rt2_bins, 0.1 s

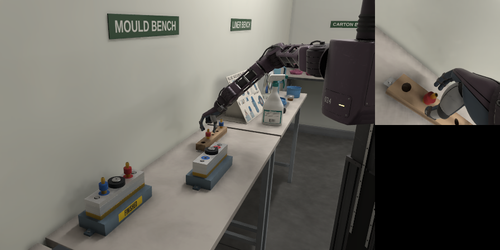R 336 -580 77, 0 0 -100, 74 -67 0, 44, tips 13 10 104, 20 68 106, 5 67 105, -8 34 55, -18 33 50. Base. Camera 703 755 559, -19 -93 -32, -98 19 0

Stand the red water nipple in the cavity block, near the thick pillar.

0 128 128 124 128 128 128 137 128 128 128 128 127 128 128 128 128 128 128 128 128 128 128 128 128 128
